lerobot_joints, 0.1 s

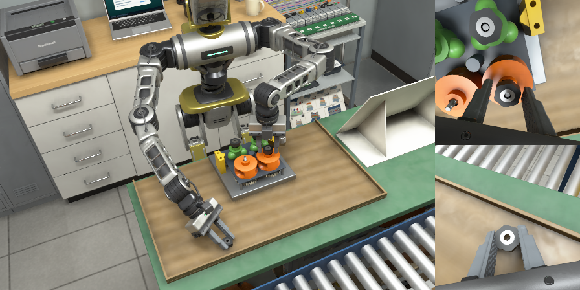R joints 78 21 -87 34 -64 44 -46, 713 -160 27, 50 49 -72, 70 -71 0, 29. L joints 96 17 -89 78 -85 94 -142, 494 49 133, 0 0 -100, 39 92 0, 41. Torso joints 414. Base. Camera 1457 -288 1065, -74 14 -66, 26 96 -9
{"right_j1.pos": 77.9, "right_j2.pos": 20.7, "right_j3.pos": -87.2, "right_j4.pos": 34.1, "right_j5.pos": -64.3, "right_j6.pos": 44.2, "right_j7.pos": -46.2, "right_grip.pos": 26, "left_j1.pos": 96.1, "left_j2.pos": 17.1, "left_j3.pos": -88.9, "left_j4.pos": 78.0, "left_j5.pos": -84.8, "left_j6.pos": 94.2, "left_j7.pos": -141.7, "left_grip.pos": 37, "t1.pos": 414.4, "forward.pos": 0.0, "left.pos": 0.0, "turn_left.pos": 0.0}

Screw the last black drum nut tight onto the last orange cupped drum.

{"right_j1.pos": 79.1, "right_j2.pos": 21.7, "right_j3.pos": -87.6, "right_j4.pos": 36.1, "right_j5.pos": -64.7, "right_j6.pos": 44.8, "right_j7.pos": -45.0, "right_grip.pos": 16, "left_j1.pos": 97.3, "left_j2.pos": 17.0, "left_j3.pos": -88.2, "left_j4.pos": 77.7, "left_j5.pos": -84.0, "left_j6.pos": 95.4, "left_j7.pos": -141.7, "left_grip.pos": 37, "t1.pos": 414.5, "forward.pos": 0.0, "left.pos": 0.0, "turn_left.pos": 0.0}
